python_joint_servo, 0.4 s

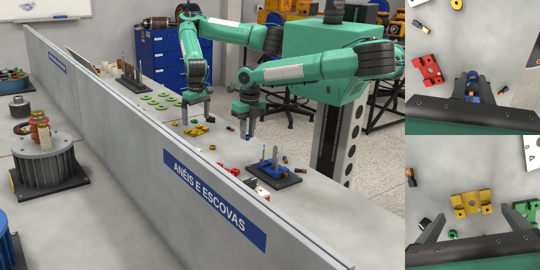R joints 107 57 -120 117 -89 71 -36, 507 -289 61, 0 1 -100, 100 6 0, 110. L joints 103 19 -108 102 -81 74 -23, 533 9 97, 0 0 -100, -98 22 0, 23. Torso joints 567. Base. Camera 1447 793 622, -61 -68 -40, -74 67 1
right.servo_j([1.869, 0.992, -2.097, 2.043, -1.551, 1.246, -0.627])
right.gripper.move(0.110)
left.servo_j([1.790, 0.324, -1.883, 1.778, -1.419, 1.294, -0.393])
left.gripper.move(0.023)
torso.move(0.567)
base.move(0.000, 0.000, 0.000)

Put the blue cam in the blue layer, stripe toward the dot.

left.servo_j([1.873, 0.402, -1.899, 1.821, -1.357, 1.303, 0.321])
left.gripper.move(0.013)
